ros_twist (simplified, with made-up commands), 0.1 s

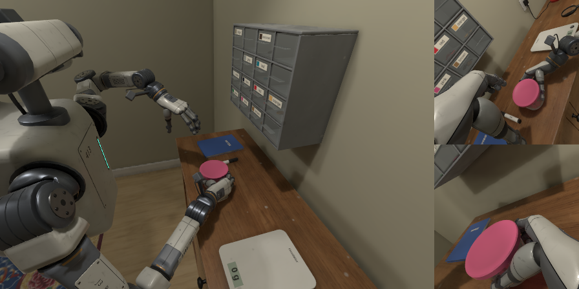R 430 123 51, 1 94 -33, 100 0 2, 87, tips 9 -6 124, 21 97 125, 4 95 125, -12 92 121, -27 91 109. L 326 211 228, 16 -9 -98, -77 61 -18, 96, tips 15 10 124, 21 -104 124, 4 -105 125, -13 -105 122, -28 -101 104. Camera 272 -451 592, 23 80 -55, 96 -28 0

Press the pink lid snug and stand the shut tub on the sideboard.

right_twist: {linear: {x: 0.004, y: 0.002, z: -0.023}, angular: {x: 0.00, y: 0.00, z: 0.00}}
right_gripper: {position: 0.072}
right_thumb: {thumb_x: -0.014, thumb_y: -0.003, thumb_z: -0.001}
right_index: {index_x: 0.000, index_y: 0.000, index_z: 0.000}
right_middle: {middle_x: 0.000, middle_y: 0.000, middle_z: 0.000}
right_ring: {ring_x: 0.000, ring_y: 0.000, ring_z: 0.000}
right_little: {little_x: 0.000, little_y: 0.000, little_z: 0.000}
left_twist: {linear: {x: 0.000, y: 0.000, z: 0.000}, angular: {x: 0.00, y: 0.00, z: 0.00}}
left_gripper: {position: 0.096}
left_thumb: {thumb_x: 0.000, thumb_y: 0.000, thumb_z: 0.000}
left_index: {index_x: 0.000, index_y: 0.000, index_z: 0.000}
left_middle: {middle_x: 0.000, middle_y: 0.000, middle_z: 0.000}
left_ring: {ring_x: 0.000, ring_y: 0.000, ring_z: 0.000}
left_little: {little_x: 0.000, little_y: 0.000, little_z: 0.000}
